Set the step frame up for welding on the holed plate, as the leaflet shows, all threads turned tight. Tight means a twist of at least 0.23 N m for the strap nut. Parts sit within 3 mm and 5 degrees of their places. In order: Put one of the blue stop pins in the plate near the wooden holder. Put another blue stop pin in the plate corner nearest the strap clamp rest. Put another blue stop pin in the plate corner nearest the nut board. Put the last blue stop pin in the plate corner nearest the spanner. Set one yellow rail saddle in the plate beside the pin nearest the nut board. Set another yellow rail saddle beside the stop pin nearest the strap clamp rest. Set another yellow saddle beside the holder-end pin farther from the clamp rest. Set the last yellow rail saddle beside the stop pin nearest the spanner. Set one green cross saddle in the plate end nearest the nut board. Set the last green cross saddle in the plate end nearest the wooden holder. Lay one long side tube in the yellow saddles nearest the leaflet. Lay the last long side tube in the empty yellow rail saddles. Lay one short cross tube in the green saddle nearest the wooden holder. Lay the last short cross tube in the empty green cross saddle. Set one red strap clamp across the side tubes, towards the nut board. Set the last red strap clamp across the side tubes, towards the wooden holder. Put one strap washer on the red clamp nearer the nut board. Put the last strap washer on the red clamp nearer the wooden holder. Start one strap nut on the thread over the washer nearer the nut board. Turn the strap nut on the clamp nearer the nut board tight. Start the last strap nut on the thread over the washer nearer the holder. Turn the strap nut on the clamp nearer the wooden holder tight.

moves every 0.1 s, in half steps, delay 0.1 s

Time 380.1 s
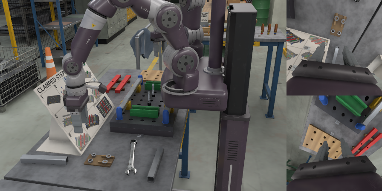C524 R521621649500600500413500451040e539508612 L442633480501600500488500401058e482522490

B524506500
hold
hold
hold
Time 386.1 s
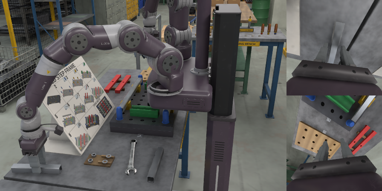C524 R507621649500600500413500451040e528508612 L404662464500600500493500400041e449554478

hold
hold
L502496501500500500490
L502490501500500500490
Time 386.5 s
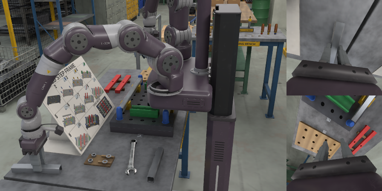C524 R507621649500600500413500451040e528508612 L404662464499600499493499400025e449554478

L500478500500500500490
L501458498
L501444498
L502436501
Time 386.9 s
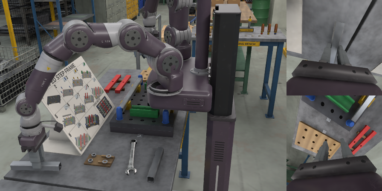C524 R507621649500600500413500451040e528508612 L404658464499600499493499400024e450551479

L502438501
L502454501
L502472501
L500486500
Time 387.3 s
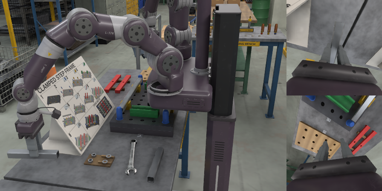C524 R507621649500600500413500451040e528508612 L404646464499600499493499400024e453543480

hold
hold
hold
L508490499501498498500
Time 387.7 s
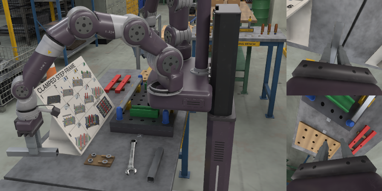C524 R507621649500600500413500451040e528508612 L404645464499600499493499400024e454542480

L516486499501496498500
L530480497500490500500
L546472495500484500500
L564462490500476500500
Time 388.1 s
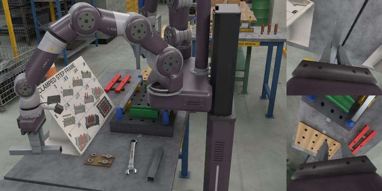C524 R507621649500600500413500451040e528508612 L407643464500600500497500400024e456539480

L580456487500472500500
L591452488501468498500
L598448493501466498500
L599450511500470497500
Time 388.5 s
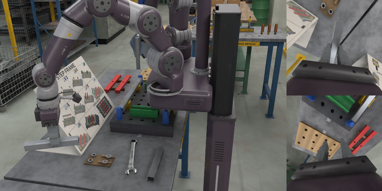C524 R507621649500600500413500451040e528508612 L426633461499600500521500402024e467527479

L598454533500476497500
L589464558501484498500
L576472579501492498500
L561482592501500498500
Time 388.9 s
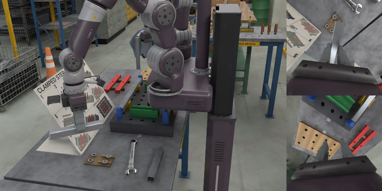C524 R507621649500600500413500451040e528508612 L446625470499600500536500407024e483515485

L549488601501508498500
L541494605501512498500
L539496606501512498500
L536496606503512500500e523490539
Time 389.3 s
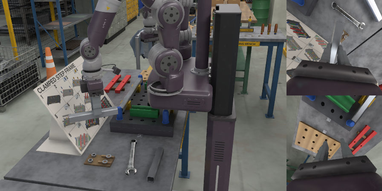C524 R507621649500600500413500451040e528508612 L456623492500600499531499405024e494509496

Re499496502 L536498606503514500500e513488537
L537498607503514500500
L536498609503512500500
L535496608503514500500
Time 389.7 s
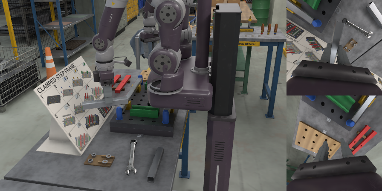C524 R507621649500600500413500451040e527508612 L463623515499600499521499402024e498507505

L535498608504516498500
L533498609504516498500
L531500610503518500500
L528500610503520500500
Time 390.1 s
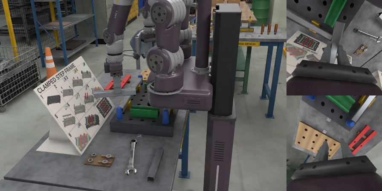C524 R507621649500600500413500451040e527508612 L471623539499600499510499401024e500508514

L528502610501522498500
L528504610501524498500
L525504611503526500500
L522504611504528498500
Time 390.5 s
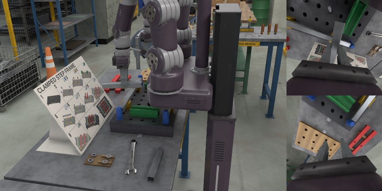C524 R507621649500600500413500451040e527508612 L477624563500600499493499400024e499511527

L521506610503530500500
L519506606503530500500
L517504595503528500500
L514502578503524500500
